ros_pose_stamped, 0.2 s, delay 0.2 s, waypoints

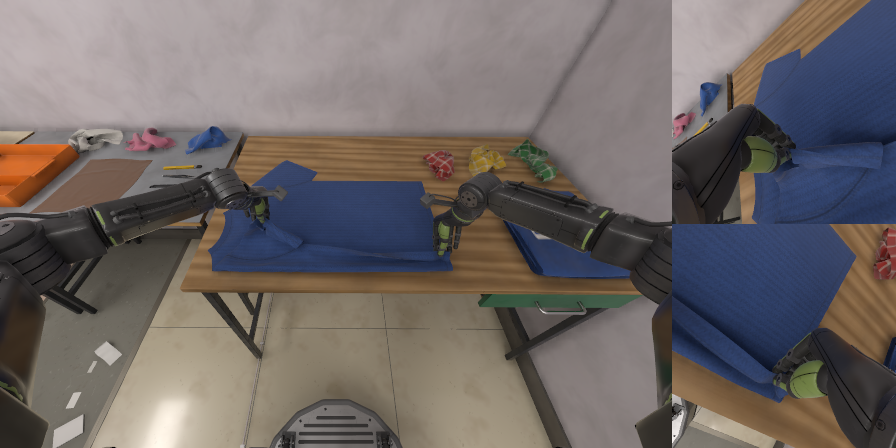R 521 -286 823, -44 1 -90, 90 -1 -44, 0, tips 16 40 125, 22 52 126, 2 49 124, -13 47 121, -28 49 109. L 596 203 872, -1 1 -100, -100 0 1, 0, tips 13 -45 124, 23 -52 126, 2 -53 126, -12 -47 122, -27 -49 109. Base. Head 0 48. Camera 103 0 1401, 67 0 -75, 0 -100 0
right_pose: {position: {x: 0.5208, y: -0.2863, z: 0.8235}, orientation: {x: -0.692, y: -0.686, z: 0.157, w: 0.162}}
right_gripper: {position: 0.0000}
right_thumb: {thumb_x: 0.0155, thumb_y: 0.0403, thumb_z: 0.1249}
right_index: {index_x: 0.0221, index_y: 0.0519, index_z: 0.1262}
right_middle: {middle_x: 0.0020, middle_y: 0.0486, middle_z: 0.1240}
right_ring: {ring_x: -0.0125, ring_y: 0.0467, ring_z: 0.1212}
right_little: {little_x: -0.0279, little_y: 0.0490, little_z: 0.1094}
left_pose: {position: {x: 0.5959, y: 0.2030, z: 0.8720}, orientation: {x: -0.706, y: 0.708, z: 0.006, w: 0.000}}
left_gripper: {position: 0.0000}
left_thumb: {thumb_x: 0.0129, thumb_y: -0.0449, thumb_z: 0.1236}
left_index: {index_x: 0.0227, index_y: -0.0521, index_z: 0.1262}
left_middle: {middle_x: 0.0023, middle_y: -0.0528, middle_z: 0.1262}
left_ring: {ring_x: -0.0125, ring_y: -0.0470, ring_z: 0.1220}
left_little: {little_x: -0.0272, little_y: -0.0492, little_z: 0.1093}
base: {forward: 0.0000, left: 0.0000, turn_left: 0.000}
head: {pan: 0.000, tilt: 0.839}

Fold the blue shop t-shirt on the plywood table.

right_pose: {position: {x: 0.5279, y: -0.2865, z: 0.8154}, orientation: {x: -0.690, y: -0.684, z: 0.167, w: 0.171}}
right_thumb: {thumb_x: 0.0208, thumb_y: 0.0826, thumb_z: 0.0997}
right_index: {index_x: 0.0177, index_y: 0.0253, index_z: 0.1126}
right_middle: {middle_x: 0.0047, middle_y: 0.0397, middle_z: 0.1189}
right_ring: {ring_x: -0.0125, ring_y: 0.0475, ring_z: 0.1211}
right_little: {little_x: -0.0276, little_y: 0.0494, little_z: 0.1093}
left_pose: {position: {x: 0.6299, y: 0.2036, z: 0.8355}, orientation: {x: -0.707, y: 0.707, z: 0.000, w: 0.000}}
left_thumb: {thumb_x: 0.0215, thumb_y: -0.0829, thumb_z: 0.0995}
left_index: {index_x: 0.0178, index_y: -0.0258, index_z: 0.1124}
left_middle: {middle_x: 0.0051, middle_y: -0.0387, middle_z: 0.1185}
left_little: {little_x: -0.0271, little_y: -0.0492, little_z: 0.1093}
base: {forward: 0.0002, left: 0.0004, turn_left: 0.000}
head: {pan: 0.002, tilt: 0.838}
